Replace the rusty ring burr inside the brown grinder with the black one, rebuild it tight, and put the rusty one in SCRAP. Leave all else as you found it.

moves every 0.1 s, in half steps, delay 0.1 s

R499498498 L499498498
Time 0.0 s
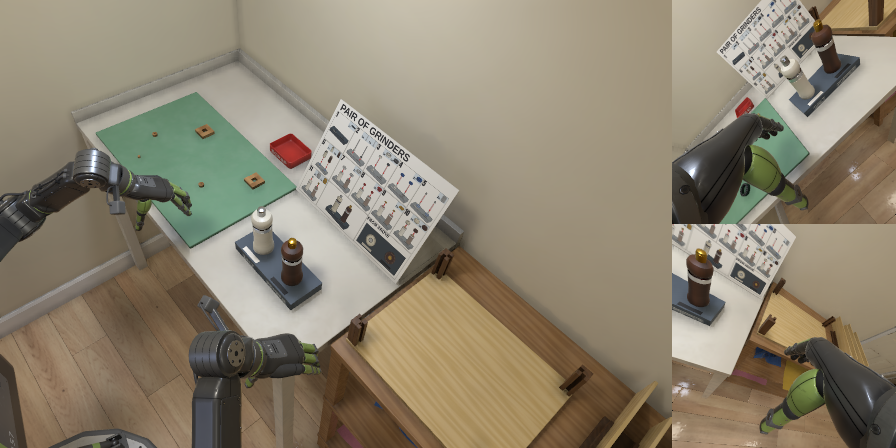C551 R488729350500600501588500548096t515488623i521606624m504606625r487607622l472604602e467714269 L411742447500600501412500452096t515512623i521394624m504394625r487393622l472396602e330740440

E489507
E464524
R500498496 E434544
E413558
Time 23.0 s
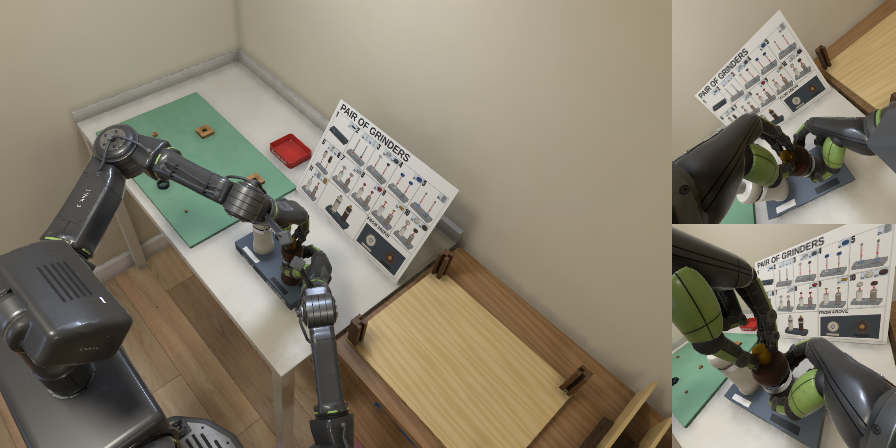C551 R491753428438557554565500576041t515518624i524574625m506574625r490543556l478542551e513756313 L489735428501600500439500421012t514467624i525441626m506440625r491459558l479460553e405687444

L500496497501388501500e592472448
L500496497501388501500e583450434
L500496497501388501500r500498499e579436418
L499494499500390500500e572454419
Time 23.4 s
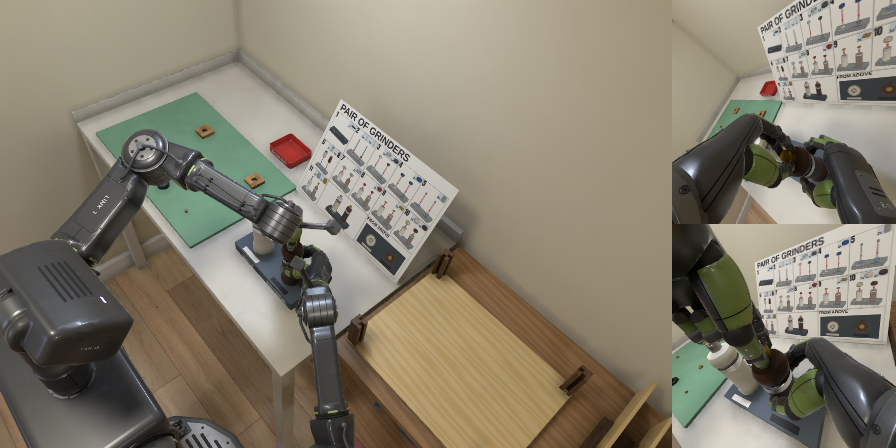C551 R491753428438557554565500576041t515518624i524574625m506574625r490543556l478542551e513755313 L489735428500600500516500401011t513467624i525442626m505440625r490458556l478459551e423678431

L499494499501390499500e566480428
L499494501501404499500e556496440
L500494500501424499500t507478493e542504457
L499494499501448499500
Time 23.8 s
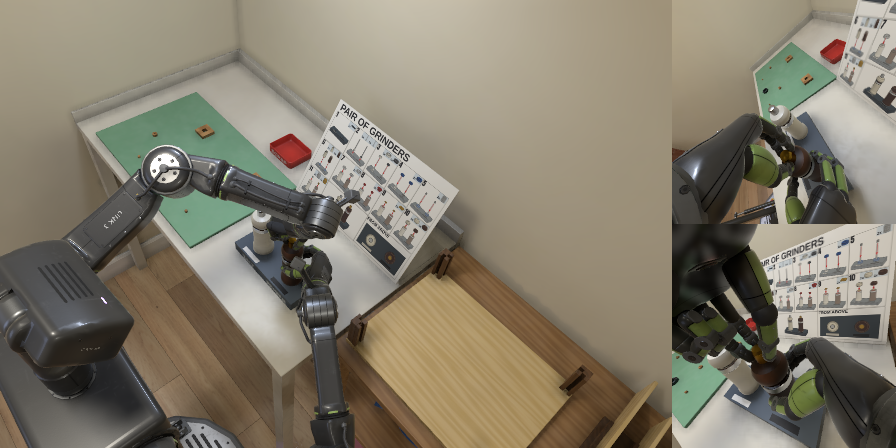C551 R491753428438557554565500576041t515518624i524574625m506574625r490543556l478542551e513755313 L489735428500600500576500435011t513467624i525442626m505440625r490457556l478459551e434676418

L496494499500468500500
L496494499499484499500
hold
L497494500500500500500
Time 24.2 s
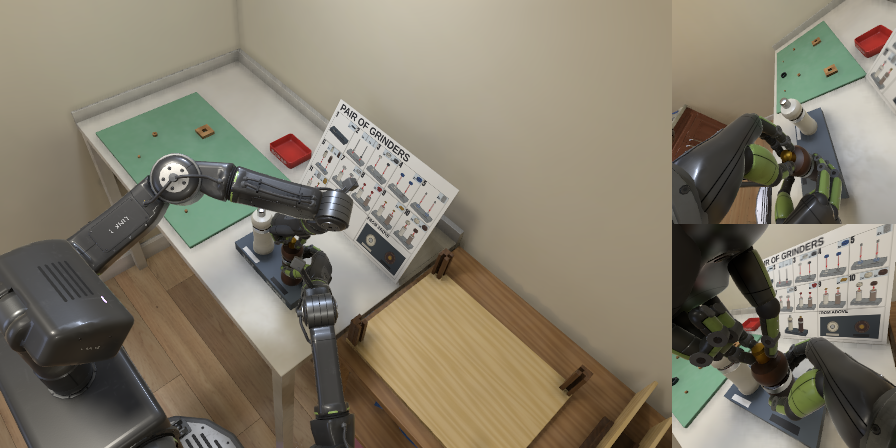C551 R491753428438557554565500576041t515518624i524574625m506574625r490543556l478542551e513755313 L489735428500600500585500448011t514467624i525442626m505440625r490457556l478459551e436677418

hold
Lt506481493m500509496
L499496499500504500500t503491497i498505498m500504498
L499496499500508500500t500501500i500499500m500499500
L497496500500522500500t500502500i500498500m500497500
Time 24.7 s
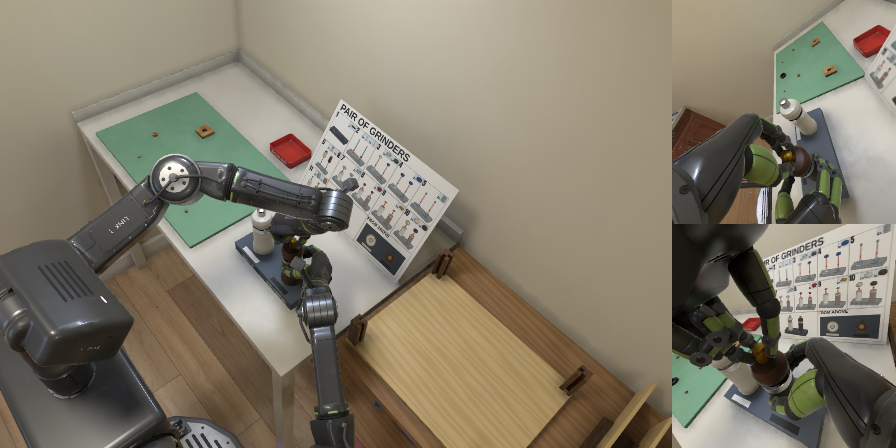C551 R491753428438557554565500576041t515518624i524574625m506574625r490543556l478542551e513755313 L489735428500600500584500445013t514468624i526440626m505439625r490457556l478459551e436677418

L497496500500542500500t500504500i500496500m500496500
L497498500500570500500t501507500i500490500m500491500r500501502l500501502e464472518
Rt503531492 L497500500500594500500i499492500m500493500r500502506l500502505
L496498499500606500500t501503500i499496500m501497500r500501504l500501504
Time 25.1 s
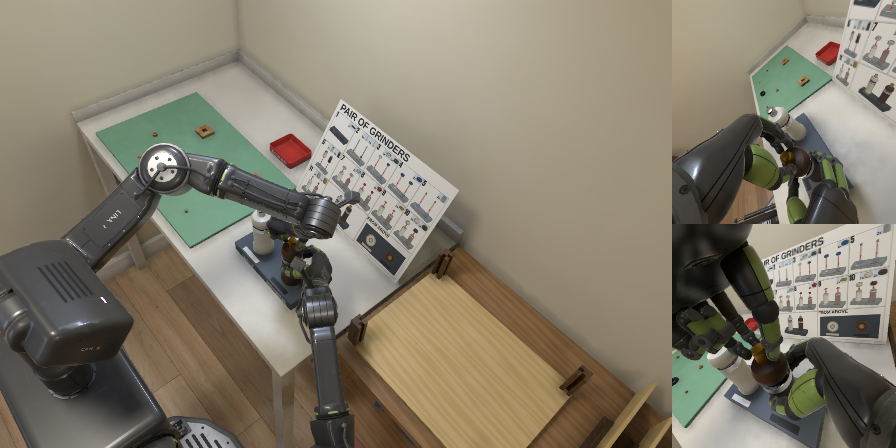C551 R491753428438557554565500576041t515518624i524574625m506574625r490543556l478542551e513756313 L489735428500600500548500413029t514475625i525432626m505431625r490458558l478460553e428672422

L497498497499610501500r500503504e427476545
L497500500500610503500i499501500r500502504l501500502
L497500500500610500500
L497498497500610500500e411518558
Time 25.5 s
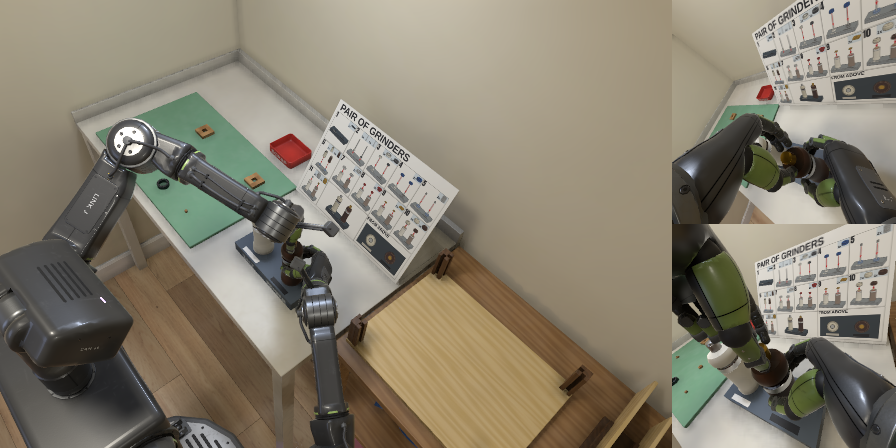C551 R491753428438557554565500576041t515517624i524574625m506574625r490543556l478542551e513755313 L489735428500600500469500405029t515475625i524432626m506431625r490461564l479460557e412670433

L496498499499610501500t500499500r500500502l500500502
L497498497499606501500e420538549
L497500500497600500500r500499501l500500502
L500500500499594499500r500499501
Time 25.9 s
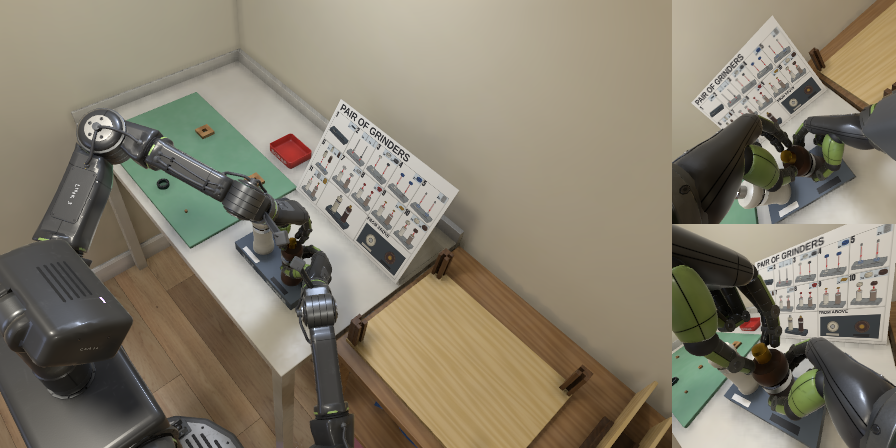C551 R491753428438557554565500576041t515517624i524574625m506574625r490543556l478542551e513755313 L489735428499600500411499455028t515474624i524432626m506431625r490460566l478460559e395677443

L499500501499590499500
L500498500497586500500
L501498499499586501500e509572521
L501500499500588500500e529592519
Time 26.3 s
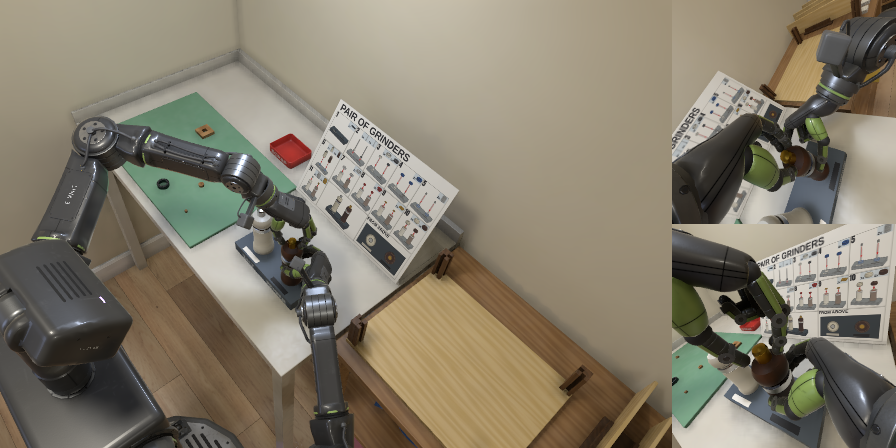C551 R491753428438557554565500576041t515517624i524574625m506574625r490543556l478542551e513755313 L489734428500600500402500518028t515474624i524432626m506431625r490460566l478460559e392689448

L500502497500592500500e551596509
L499500499499600501500
L499498499499602501500
L501496496500586500500
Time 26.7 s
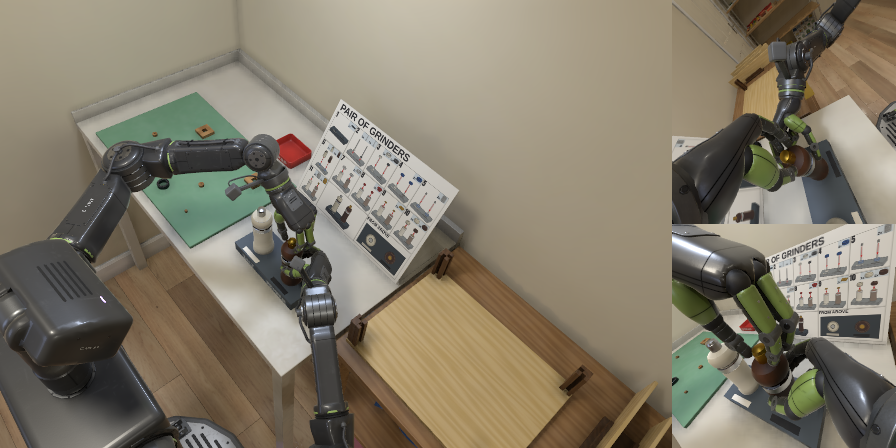C551 R491753428438557554565500576041t516517624i524573625m506574625r490543556l478542551e513756313 L489735429500600500437500578028t515474624i524432626m506431625r490460566l478460559e404704448

L500498494500562500500
L499496496500540500500
L499498499500522500500
L499498499
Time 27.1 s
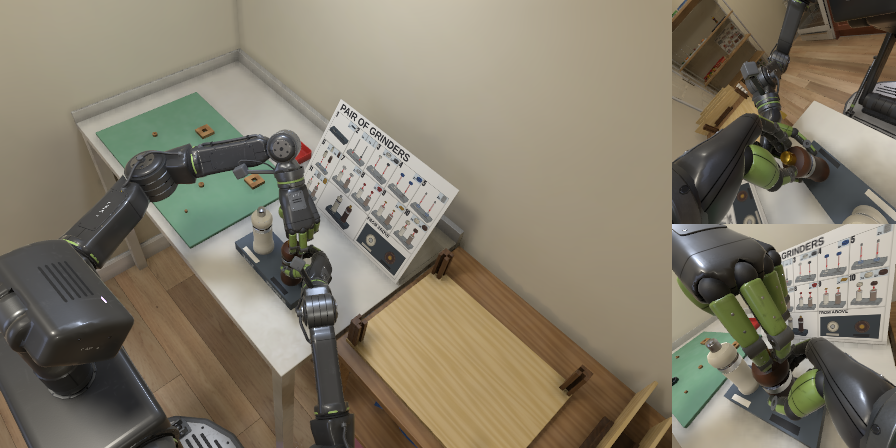C551 R491753428438557554565500576041t516517624i524573625m506574625r490543556l478542551e513756313 L489734428500600499466501594028t515474624i524432626m506431625r490460566l478460559e413705445

L499498499501502501500
hold
hold
L500498497501498499500t500495500i500507500m500505500
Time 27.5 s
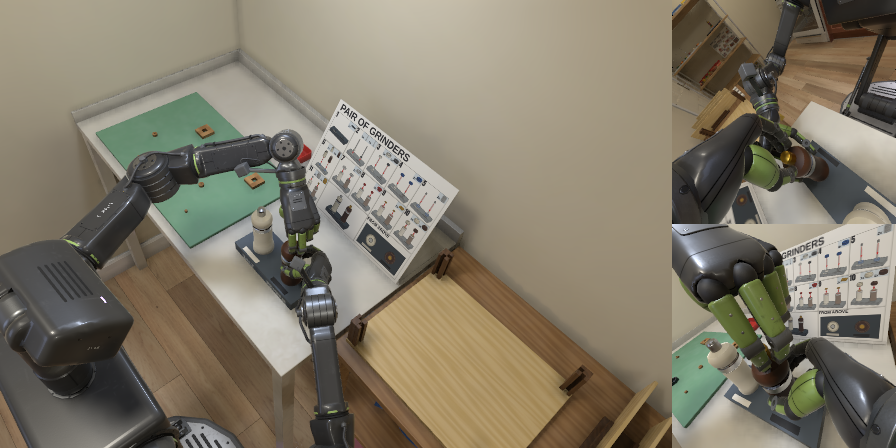C551 R491753428438557554565500576041t516517624i524573625m506574625r490543556l478542551e513756313 L489734428500600499467500595028t515474624i524432626m506431625r490460566l478460559e413704444

Rt501532491m500483494 L500498497501494499500
L499498499500490500500t500495500i500507499m500505500
L497498497500484500500t500495500i500507499m500505500
L497498497500470500500t501500500i500506500m500505500
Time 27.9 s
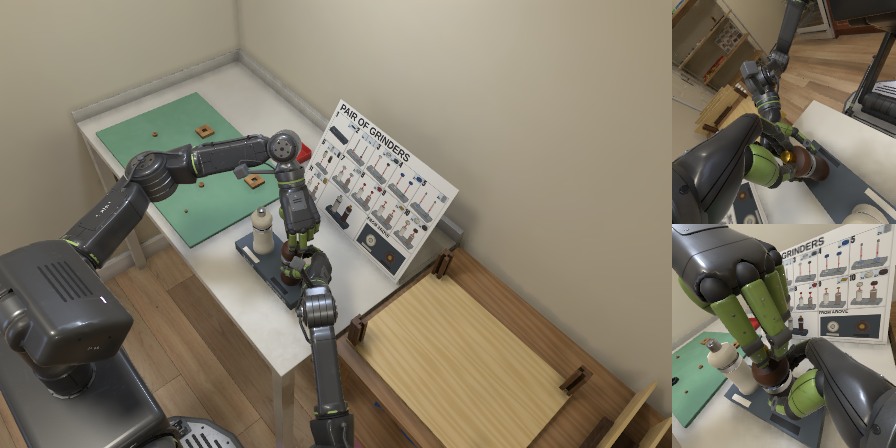C551 R491753428438557554565500576041t515517624i524573625m506574625r490543556l478542551e513756313 L489734428500600500461500592016t515470625i524440626m506438625r490460566l478460559e411705445

L499498499500450500500i499500500m500505500e453494517
L499500499500424500500t501500499i499499499m500505500
L497498500501402499500t501494499i499504499m500501499
L497498500501400499500t501488497i499509498m500502498r500500498l500500499
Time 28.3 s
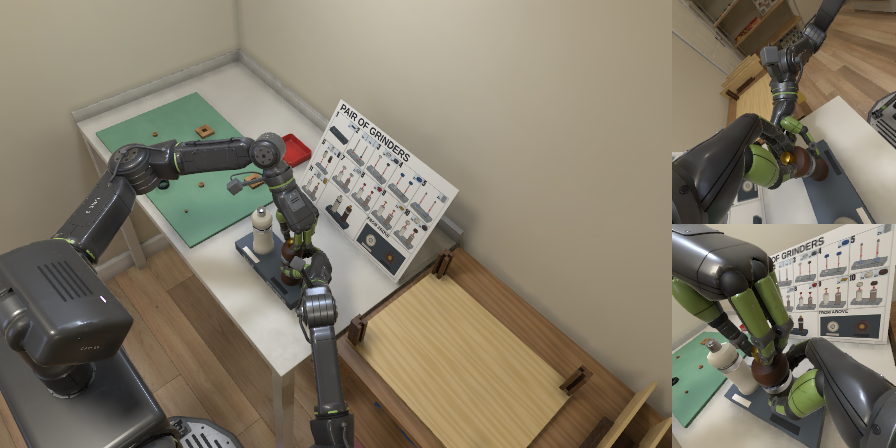C551 R491753428438557554565500576041t515517624i524573625m506574625r490543556l478542551e513755313 L489735428499600500420499560015t514471625i524440626m507441626r490460566l478460559e399703449

L497498497500404497500t502483495i499511497m499505497r500500497l501500497e450466506
L500498497500408497500t503482495i498511496m499507497r500500497
L500498497500408500500t504483495r500500497l501499497
L500498497500408500500m500507497r500500497
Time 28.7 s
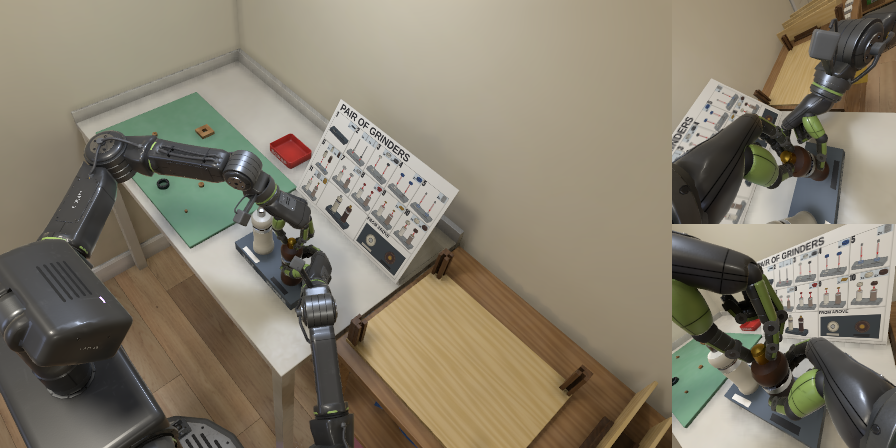C551 R491753428438557554565500576041t515517624i524573625m506574625r490543556l478542551e513755313 L489735428500600500400500495012t513468624i524442626m506441625r490460563l479460556e392695450

L499498496500402500500r500500497l500500498
L499498496500396500500i498511496r500500497l500500498
L501498496500392500500
L501498496503390500500t505484495r500499497l500499498
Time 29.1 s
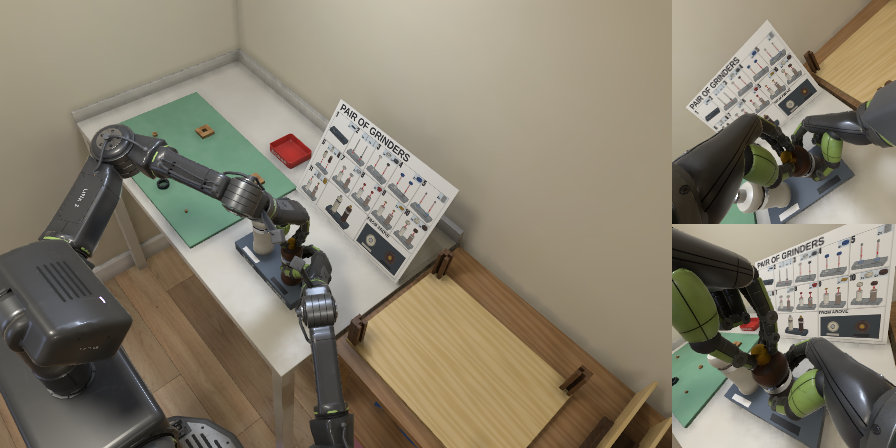C551 R491753428438557554565500576041t515517624i524573625m506574625r490543556l478542551e513755313 L489735428500600499430500428012t513469624i525442626m506441625r490460559l479460554e402688445

L500496497503390500500
L500498497501388501500e589466442
L500498497499388501500i497511496r499499499l500499498e579440427
L499496499500390500500e575438417
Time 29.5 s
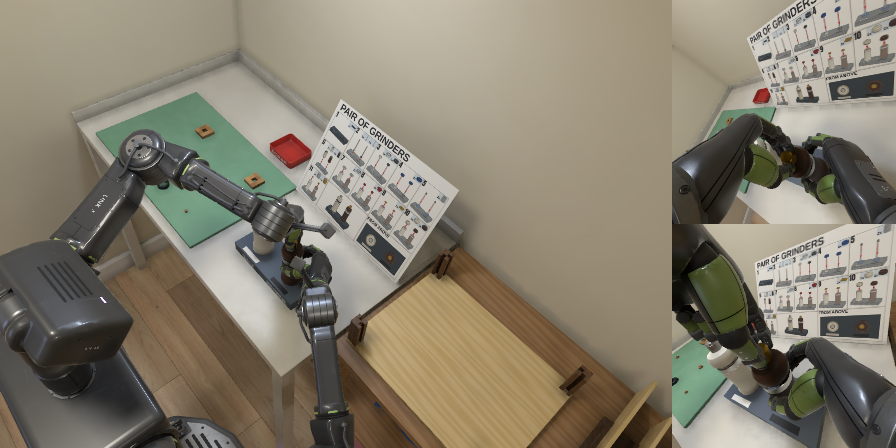C551 R491753428438557554565500576041t515517624i524573625m506574625r490543556l478542551e513755313 L489735428500600499504499400012t513469624i525442626m506441625r490459557l478458552e420680434

L499496499500388500500e572462419
L499494499500392500500t505483495r500498499e568490432
L499494499500410500500e553500446
L499494499500432500500
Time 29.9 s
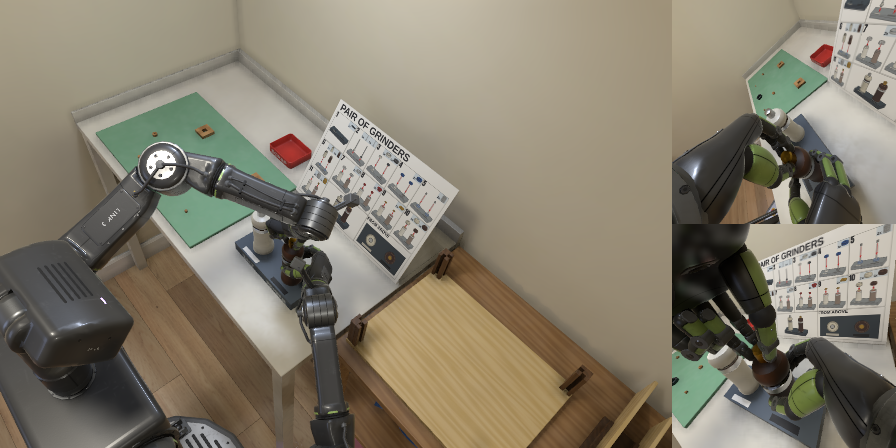C551 R491753428438557554565500576041t515517624i524573625m506574625r490543556l478542551e513755313 L489735428500600500571500430012t514469624i525442626m506442625r490457556l478458550e433675420

L497494497500456500500
L497496497500476500500
Rt503532491 L499496499499490499500
hold
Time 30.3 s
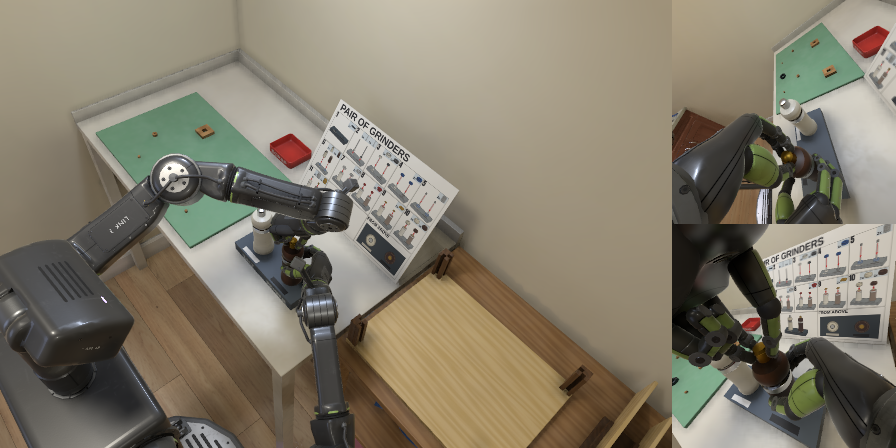C551 R491753428438557554565500576041t515517624i524573625m506574625r490543556l478542551e513755313 L489735428500600500585500447012t514469624i525442626m506442625r490457556l478458550e436678418

hold
Lt505484495
L496496499501504499500t502492498i498505498m500503499
L494496500501510499500t500501500i500499500m500499500
L496496501500528500500t500502500i500498500m500498500
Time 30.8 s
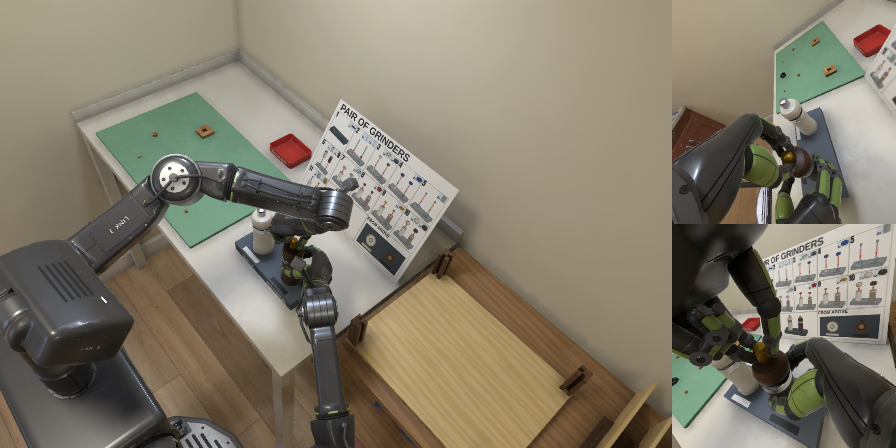C551 R491753428438557554565500576041t516517624i524573625m506574625r490543556l478542551e513755313 L489735428500600500584500445013t514469624i525441626m506441625r490457556l478458550e435677418

L497496500499550501500t500504500i500496500m500496500e477478508
L497498500500578500500t501507500i500490500m500491500r500502502l500501502
L497498500501598501500t501505500i499492500m500491500r500501504l500501503
L497498500500608503500t501501500m500495500r500503504l501502506e434472541
